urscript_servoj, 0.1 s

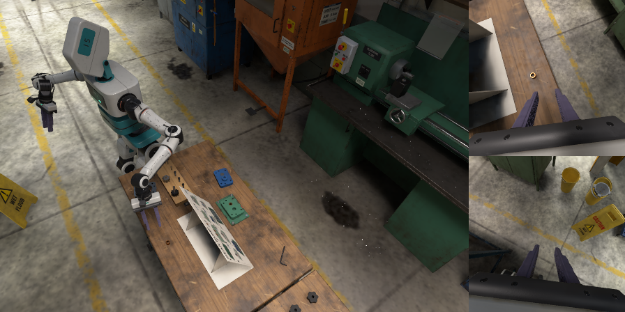R joints 77 35 -58 125 -106 111 70, 427 -124 1049, 34 6 -94, 15 -99 0, 40. L joints 80 100 -83 80 -104 74 50, 324 756 960, 12 33 -93, 92 -40 -2, 44. Torso joints 383. Base. Camera 599 1519 2310, -48 -46 -75, -72 69 4
servoj([1.3377, 0.6123, -1.0051, 2.1737, -1.8516, 1.9322, 1.2250]) # right
rq_move(175) # right
servoj([1.3992, 1.7435, -1.4568, 1.4012, -1.8222, 1.2971, 0.8641]) # left
rq_move(168) # left
set_torso([0.383])
set_base([0.000, 0.000, 0.0000])

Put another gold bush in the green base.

servoj([1.3380, 0.6117, -1.0057, 2.1729, -1.8516, 1.9328, 1.2250]) # right
servoj([1.3598, 1.6888, -1.4846, 1.2083, -1.8116, 1.1952, 0.8537]) # left
